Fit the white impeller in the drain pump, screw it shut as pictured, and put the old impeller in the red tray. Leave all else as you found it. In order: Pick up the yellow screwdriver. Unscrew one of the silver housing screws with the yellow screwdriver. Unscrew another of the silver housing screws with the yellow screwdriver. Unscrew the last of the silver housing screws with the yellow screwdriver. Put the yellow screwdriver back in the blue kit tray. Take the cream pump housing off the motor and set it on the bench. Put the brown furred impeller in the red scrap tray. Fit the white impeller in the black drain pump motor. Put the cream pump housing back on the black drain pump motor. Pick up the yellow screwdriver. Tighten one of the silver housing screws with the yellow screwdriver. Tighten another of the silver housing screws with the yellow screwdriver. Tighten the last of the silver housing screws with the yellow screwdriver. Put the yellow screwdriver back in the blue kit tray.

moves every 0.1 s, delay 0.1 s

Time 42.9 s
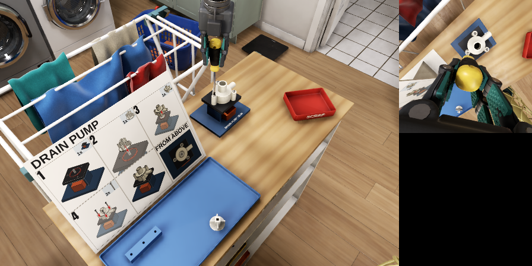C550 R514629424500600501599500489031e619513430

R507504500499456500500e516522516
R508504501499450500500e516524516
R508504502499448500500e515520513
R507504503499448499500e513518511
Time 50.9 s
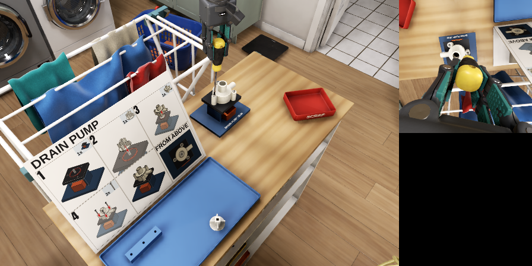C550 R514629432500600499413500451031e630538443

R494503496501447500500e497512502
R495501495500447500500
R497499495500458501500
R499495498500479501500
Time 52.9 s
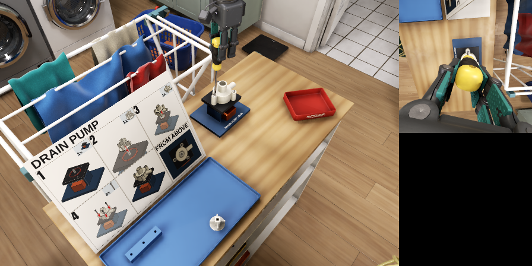C550 R520627428500600500464500593031e633529441

R498500492500550501500
R497499493500549500500
R497500493500549500500
R495499494500551500500
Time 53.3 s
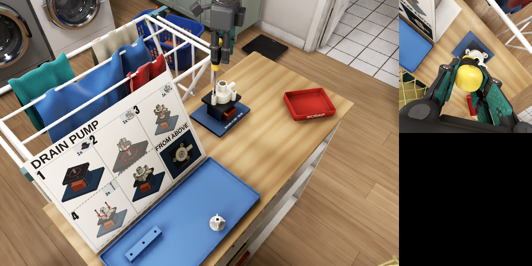C550 R519627425500600500538500592031e630524439

R494499495500552500500
R493499497500552500500e486482488
R492499497500552500500e484479485
R492499499500552500500
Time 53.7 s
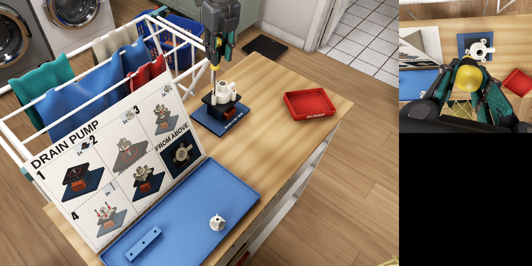C550 R516627424500600499593500537031e625518435

R493499500501553500500
R495499501501540500500
R498499501500518500500
hold
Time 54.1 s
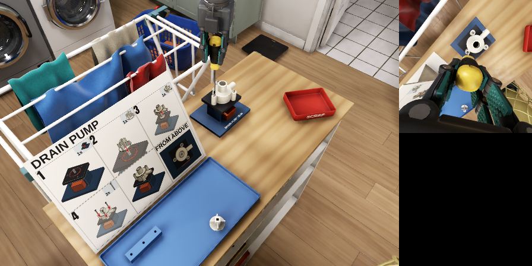C550 R514627424500600500596500473031e619511429

hold
hold
R500500499501500500500
R500502499
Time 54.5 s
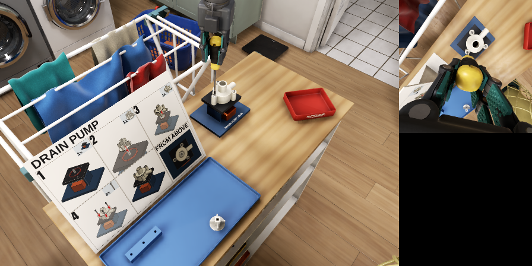C550 R514628424500600500596500472031e619511429

R500505499
R500507500500499500500
R501505499500493500500
R502505499500485500500
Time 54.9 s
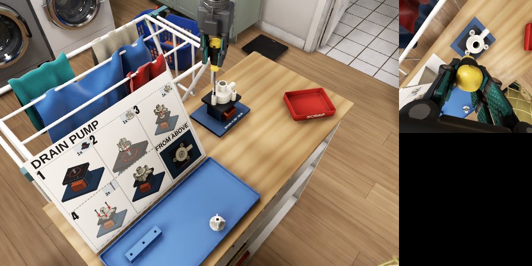C550 R514629424500600501596500474031e618511429

R504505499499473500500
R506505499499462500500e514518514
R507505500499454500500e517523517
R508504501499449499500e516523516
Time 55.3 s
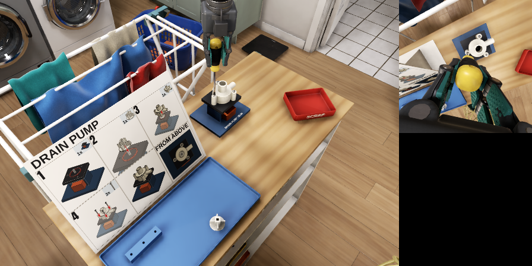C550 R516629423500600501598500520031e621514432

R507504503499448499500e514520513
R506504504499449499500
R506505504499449499500
R505505505500449499500
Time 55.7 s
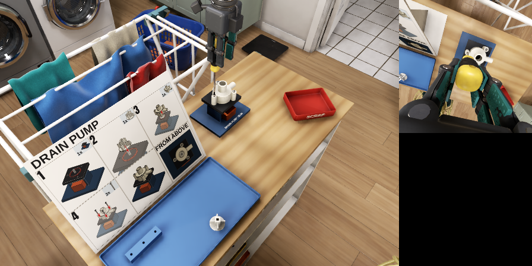C550 R518629425499600501556500583031e628522437

R504505506499449499500
R503505507499450499500
R502505507500451499500
R500505507500451499500
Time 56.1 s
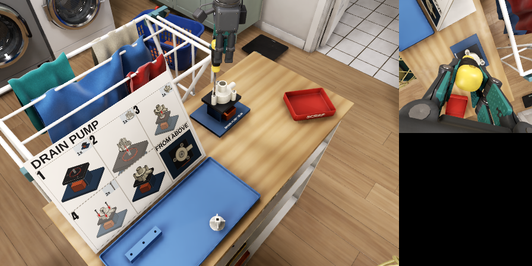C550 R520629428499600500483500599031e632527440

R498505507501451498500
R497505506501451498500
R497505505501451499500
R496505505501451499500
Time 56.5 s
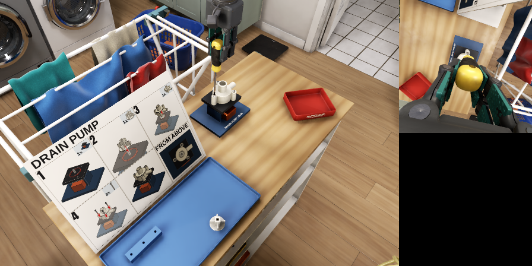C550 R519629430499600500421500561031e633532442

R495505504501450499500
R494505503501450499500
R493503502501450499500
R493502500501449499500e494511501
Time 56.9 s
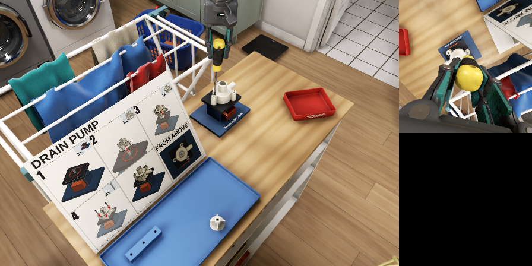C550 R516629432500600499400500490031e632536443

R494499499501458500500
R497495500501478500500
R501493500501504500500
R504494501501530500500
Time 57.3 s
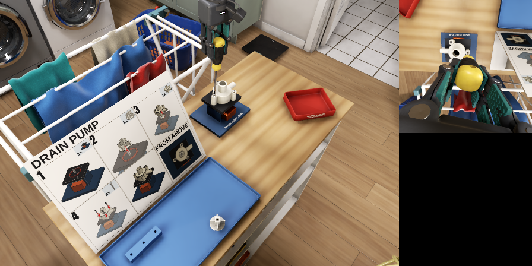C550 R514628432500600499415500447031e630539443

R505497501500546500500
R505499502500552500500
R503499502500552500500
R502499502500551500500
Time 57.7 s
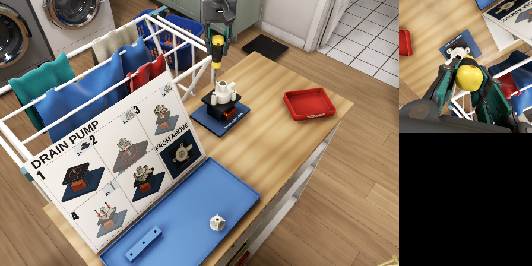C550 R516627433500600500401500513031e631535442

R502498502500551500500
R501498501500552501500e499487496
R500499502500552501500
R500500503500551500500
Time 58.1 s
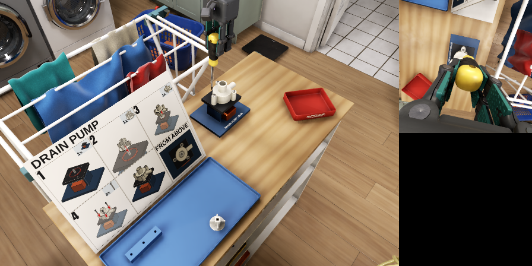C550 R517627434500600500440500580031e631530441

R500500503500552500500
R499500503500552500500
R500499504500552500500e495487494
R500500504500551500500e494485493
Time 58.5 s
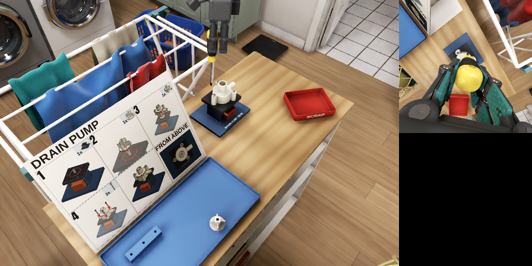C550 R517627436500600499516501599031e629526439

R500500503500551500500e495486493
R500500504501552500500
R500500504501552500500
R500500504500553501500
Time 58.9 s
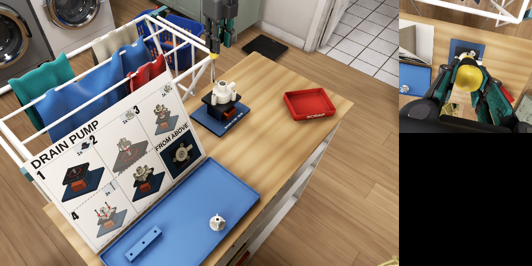C550 R517627438500600500581500558031e627520436

R500501504500554500500
R499500505500554500500
R498501505501554500500
R498501505501554500500
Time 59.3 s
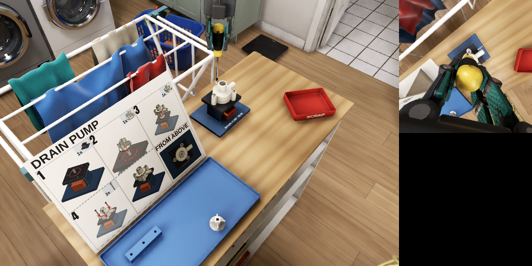C550 R517628440500600500598500479031e623514432

R498500505500553500500
R498500504500540500500
R499499502501518500500
hold
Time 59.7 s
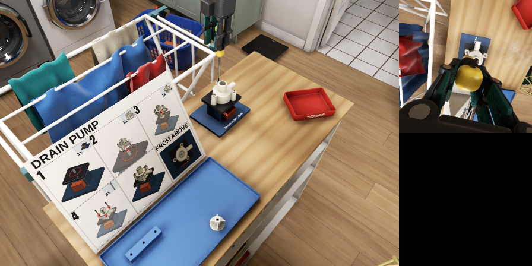C550 R516629442500600500564500423031e618509428

R500499499
hold
R500503499
R500508500
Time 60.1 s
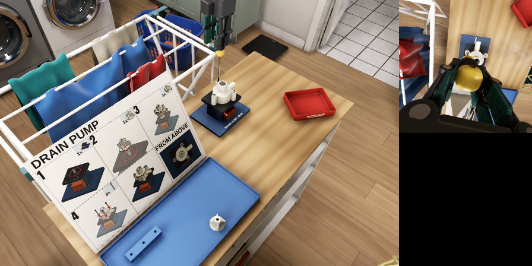C550 R516629442500600501563500423031e618508427

R500508500499496500500
R501505499499490500500
R502505497500478500500
R503505496500465500500
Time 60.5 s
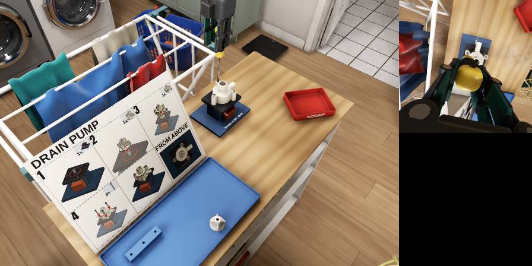C550 R516630442500600501572500431031e618509428

R505505496499456500500
R506505497498449500500
R508505498498446500500
R508505499498446500500
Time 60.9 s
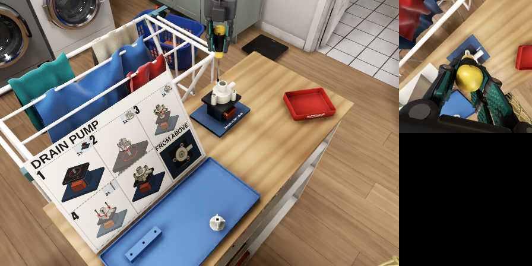C550 R518630440500600501600500493031e623514432

R508505500499446499500e518524516
R508505502499446499500
R508505504498448499500
R507505505498450499500
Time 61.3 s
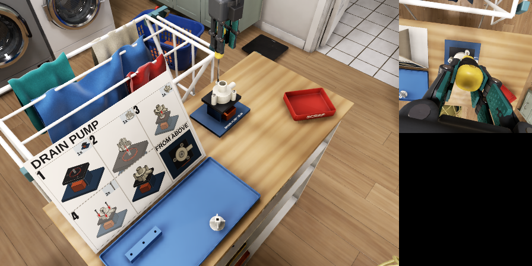C550 R521630441499600501574500568031e630521438

R506505505499450498500
R504505506500450498500
R503505506500450498500
R502505507500450498500
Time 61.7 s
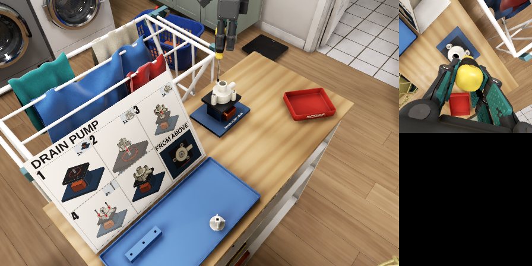C550 R523630443499600500507500600031e636527441

R501505507500450498500
R500505508500450498500
R499505507501450498500
R498505506501450499500
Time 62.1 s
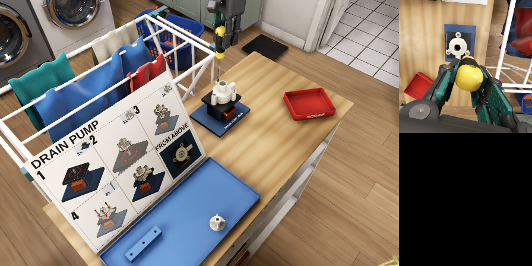C550 R523630446499600499436500577031e637532443

R496505505501450499500
R495505505501450499500
R494505503502450499500
R494505502502451499500
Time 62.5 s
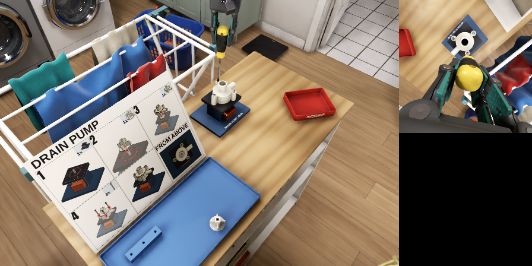C550 R521630448499600498401499512031e637537444

R493505501502450499500
R493505500501449500500
R494504498501448500500
R495503497501448500500
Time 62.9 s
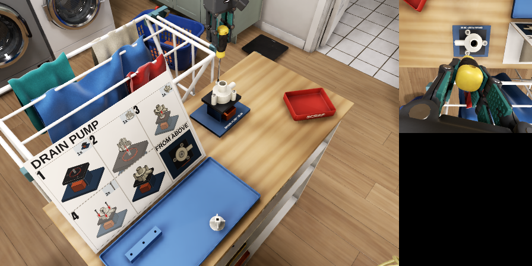C550 R517630448500600499420500440031e634540444

R495500496501452500500
R497497498501470500500
R500494500501493501500
R503494502501520501500
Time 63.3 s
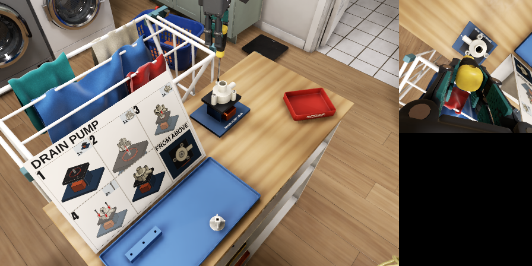C550 R516629447501600499463500407031e632541444

R505497503500542500500e506498501
R505499504500550500500e505496500
R506500503500550500500e505495500
R507499501500549500500e506494500
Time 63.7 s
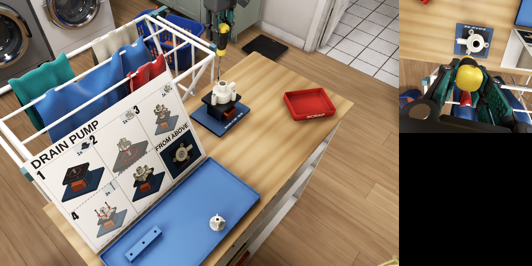C550 R518628448500600500417500445031e634540444

R507499499500549500500e505491499
R507499498500550500500
R506499497500550500500
R506500496500549500500
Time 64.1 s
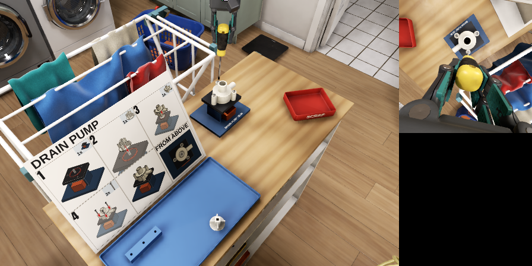C550 R521628448500600500402500518031e636536444

R505500494500550500500
R504499494500550500500
R503499493500550500500
R502499492500549500500
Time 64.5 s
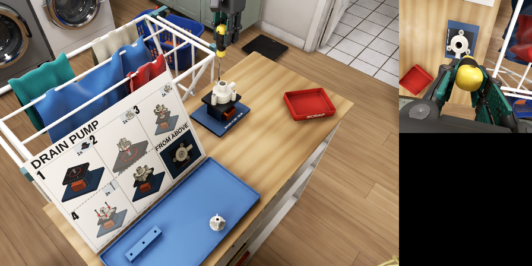C550 R523628446500600500441500581031e637532443

R501499492500549500500
R499499493500550501500
R497499493500550501500
R496500492500550500500e486476488
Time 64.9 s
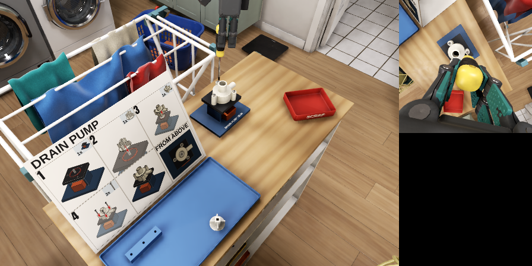C550 R523628443500600500514500599031e636527441

R495499493500552500500e483471485
R494498494500552500500
R494499495500552500500
R494499498500552500500
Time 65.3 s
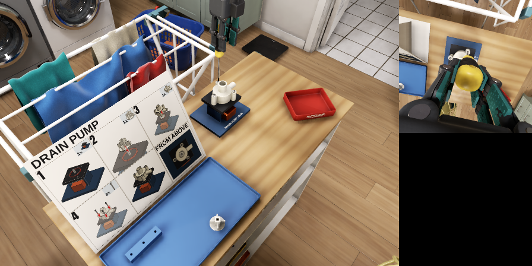C550 R521628440500600500580500560031e630518436

R493500499500553500500
R492499500501554500500
R492498501501555500500
R494499502500544500500
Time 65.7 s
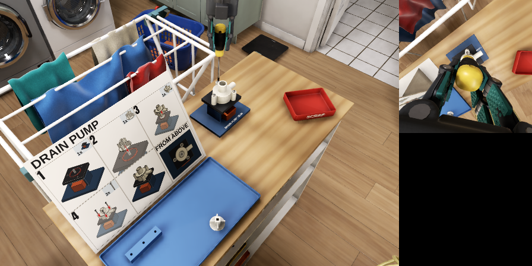C550 R518628441500600500598500482031e623511431

R498500501500522500500
R500499501
hold
hold
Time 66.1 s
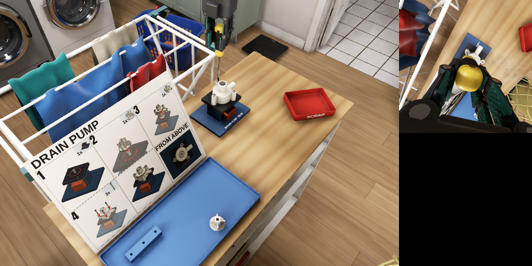C550 R517628441500600500589500454031e619508428

R500500499
R500501500
R500505501
R501508500
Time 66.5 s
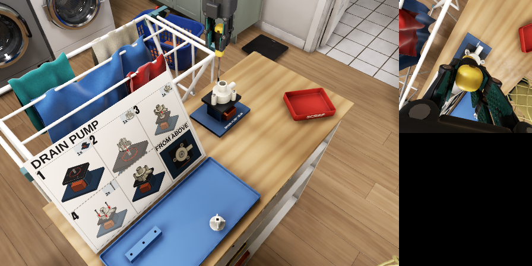C550 R517629441500600500589500454031e619509428

R501505499500494500500
R502504498500485500500
R503504498500473500500
R505504498500461500500
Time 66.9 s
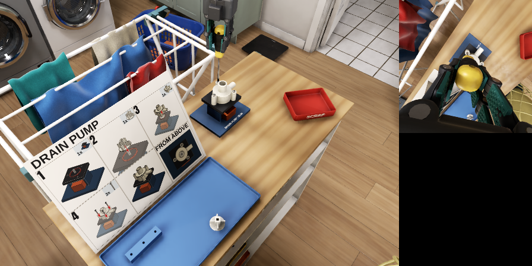C550 R517630441500600501595500469031e620510429

R507504499499453500500
R508504500499448500500
R508505501499446499500
R507504502499446499500e516522514
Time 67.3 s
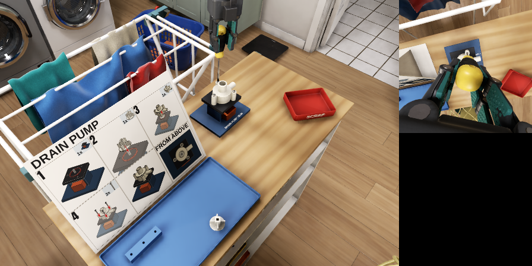C550 R520630441499600501592500539031e626515434

R507504503500448499500e515522513
R506504504500449499500
R505504506499449499500
R504504507500450498500
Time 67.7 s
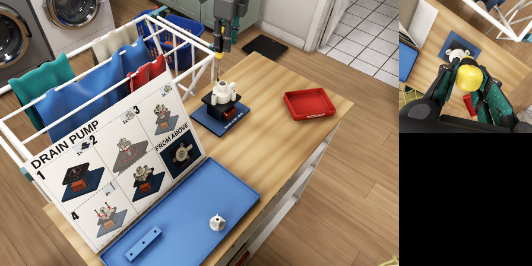C550 R523630442499600500537500593031e633523439

R503505506501450498500
R501505507501449498500
R500504507501449498500
R499505507501450498500
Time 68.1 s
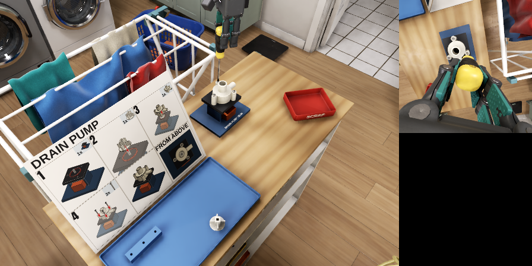C550 R523629445499600499462500592031e636529442

R498505507501450499500
R496505506502450499500
R495504504502450499500
R494505503502450499500
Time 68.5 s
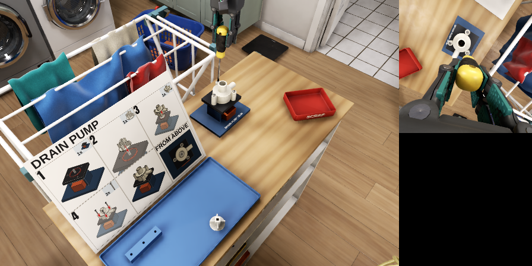C550 R522629448499600498409500541031e637534443

R494505502502449499500
R494505502502449499500
R493505500501449500500
R494505499501450500500
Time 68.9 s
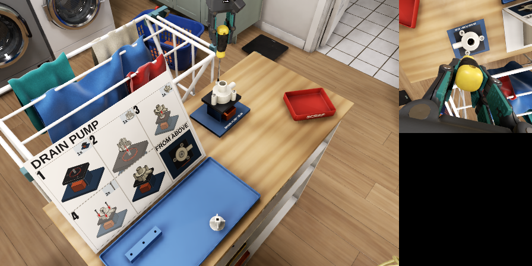C550 R519629448500600499406500466031e634537444

R494503497502449500500
R495501496501448500500
R496499496501458500500
R498495498501478500500
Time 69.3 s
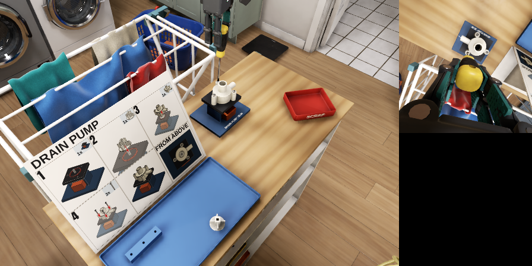C550 R516629447500600499455499411031e633540444

R500493500501504500500
R503495502501530500500
R505498503501546500500
R506499503500550500500
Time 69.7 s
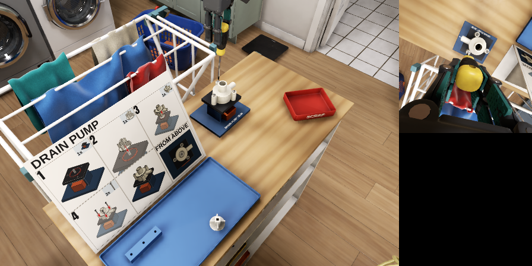C550 R517628448500600500438500421031e633539444

R506500502500550500500
R507500501500549500500
R507499499500549500500
R507499498500549500500
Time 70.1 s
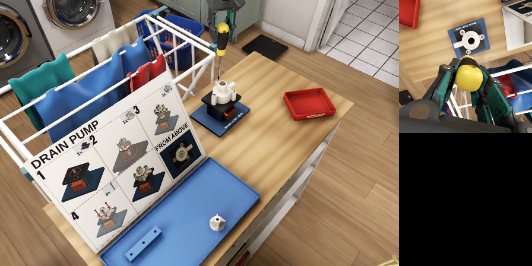C550 R520628449500600500401500486031e635536443

R506499497500550501500
R506499496500550500500
R505499494500549500500
R503499493500550500500e502492498
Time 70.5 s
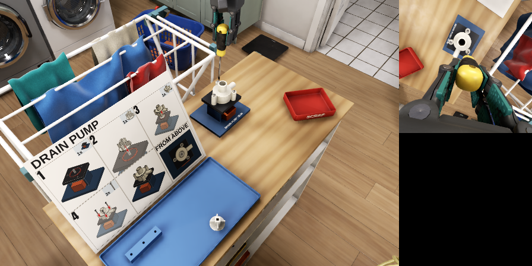C550 R522628447500600500419500558031e636532443

R503500493500550500500
R502499493500549500500
R500499492500549501500
R498499492500550500500
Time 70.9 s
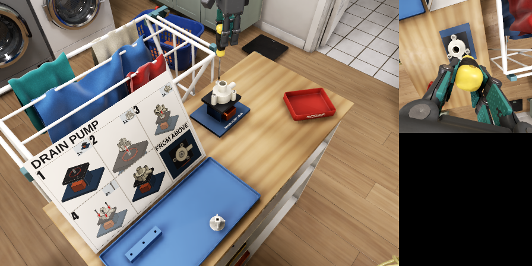C550 R524628445500600500482500598031e636527441

R497499492500550500500e486474487
R496499493500551500500e483470484
R495498493500552500500
R494499495500552500500
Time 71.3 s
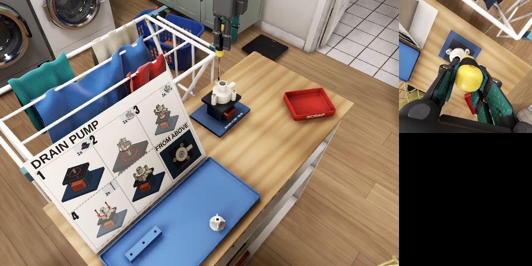C550 R522628442500600500556500583031e631518437

R494500497500552500500
R493499498500553500500
R492499499501553500500
R492499500501555500500
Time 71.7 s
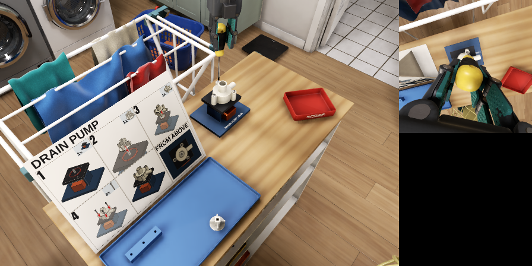C550 R519628441500600499599500516031e625511432

R493499501501554500500
R496499502500535500500
R499499501500513500500
hold
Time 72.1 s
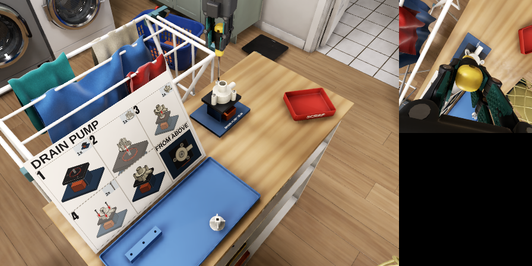C550 R517628441500600500589500455031e618506426

hold
R499504499
R499509499501499500500
R501507499501493500500e498502500
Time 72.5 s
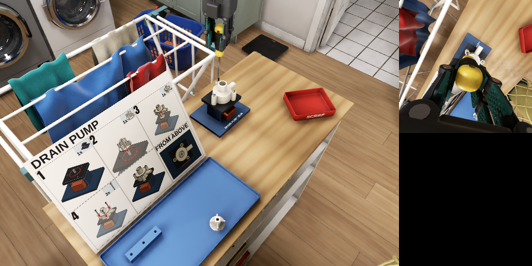C550 R517629441500600500589500455031e617506426

R502504499500485500500e504504504
R504504499499473500500e510509509
R505504499499462500500
R507504499499453500500
